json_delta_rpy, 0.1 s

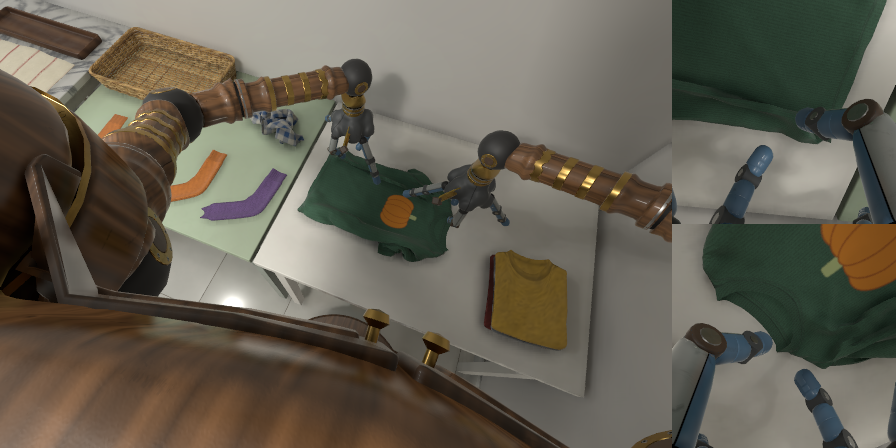R 607 -142 86, 0 0 -100, 100 6 0, 40, tips 0 -30 179, 144 0 159, 0 30 179, -144 0 160. L 695 215 87, 1 0 -100, -80 60 -1, 40, tips 0 29 179, 146 0 157, 0 -30 178, -141 0 162. Base. Camera 94 23 917, 38 15 -91, 37 -93 0

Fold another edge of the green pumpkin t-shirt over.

{"right": {"position": {"x": 4.4, "y": -0.1, "z": -1.7}, "rotation": {"roll": 0.0, "pitch": 0.2, "yaw": -0.9}}, "left": {"position": {"x": -0.5, "y": 7.4, "z": -3.1}, "rotation": {"roll": -0.1, "pitch": 0.0, "yaw": 3.8}}}
